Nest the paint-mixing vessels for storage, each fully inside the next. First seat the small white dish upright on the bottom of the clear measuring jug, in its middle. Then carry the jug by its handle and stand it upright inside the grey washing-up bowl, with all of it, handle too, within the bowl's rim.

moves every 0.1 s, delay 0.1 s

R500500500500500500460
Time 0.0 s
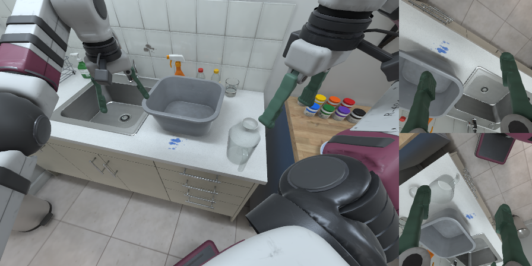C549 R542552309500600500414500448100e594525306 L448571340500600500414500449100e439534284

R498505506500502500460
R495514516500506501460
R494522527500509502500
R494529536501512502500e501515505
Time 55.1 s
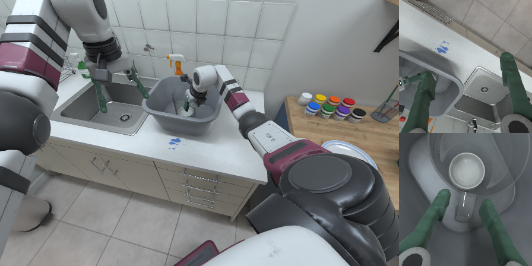C549 R492620396477590537585500552047e540584329 L448571340500600500414500448100e439534284

R506458489
R506455490
R505455492
R503460494
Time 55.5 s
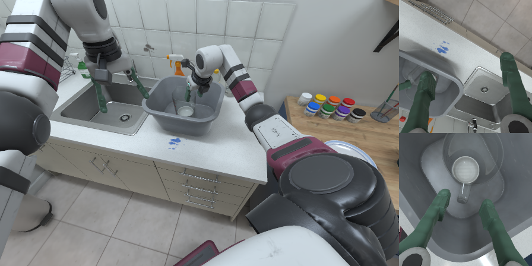C549 R494601392477590538585500552047e544579332 L448571340500600500414500448100e439534284

R502469496
R501483498
hold
R500500500
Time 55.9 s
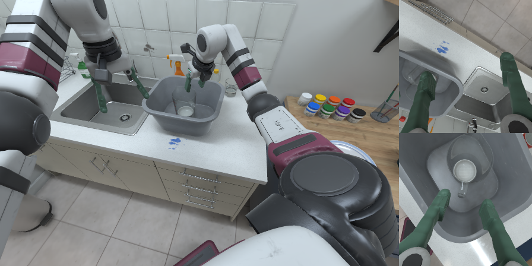C549 R495590391477590537585500552047e544572335 L448571340500600500414500448100e439534284

hold
hold
hold
hold
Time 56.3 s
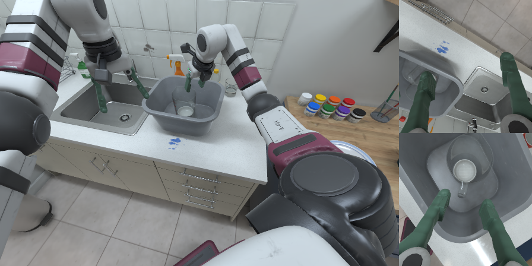C549 R495590391477590537585501552047e544572334 L448571340500600500414500448100e439534284

hold
hold
hold
hold
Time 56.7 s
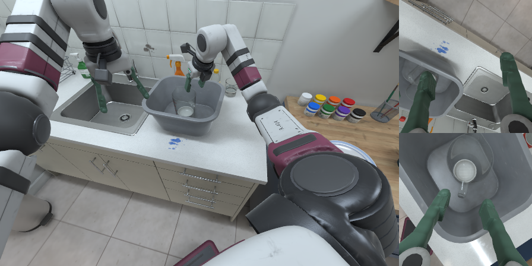C549 R495590391477590537585501552047e544572334 L448571340500600500414500448100e439534284

done
